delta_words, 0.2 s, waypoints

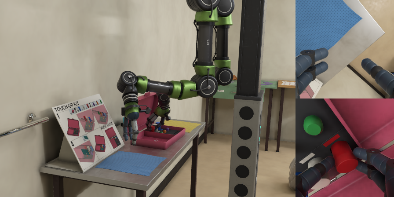R 38 515 1997, -46 88 15, -73 -28 -62, 27, tips 0 -23 145, 12 21 146, -12 22 146. L -58 415 1415, 0 100 1, 33 1 -94, 50, tips 0 34 145, 12 -33 147, -12 -33 147. Base. Camera 1418, 0 17 99, 100 -2 0

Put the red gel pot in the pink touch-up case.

R right 0 open 4t500498500i500502500m500502500 L right 0 tipaway 0 open 1t500501500i500500500m500500500 B500500500
